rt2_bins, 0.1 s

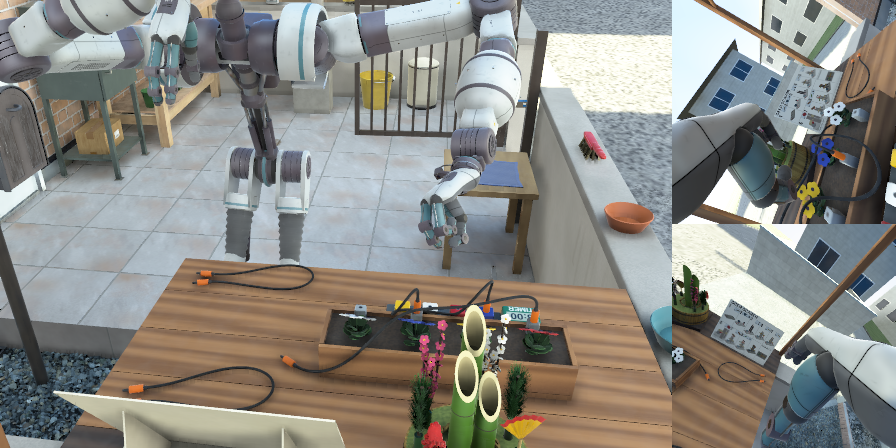R 598 68 566, 1 0 -100, 100 0 1, 119, tips 21 -14 152, 30 130 154, 6 130 155. L 615 610 253, 58 20 -79, -72 57 -38, 18, tips 24 -32 133, 25 -85 135, 9 -54 93. Camera 1709 598 926, -85 -17 -50, -19 98 -2

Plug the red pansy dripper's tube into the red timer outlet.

0 128 128 128 128 128 128 0 128 128 128 128 128 128 128 128 128 130 122 128 125 130 129 218 128 128 128 128 128 128 128 128 128
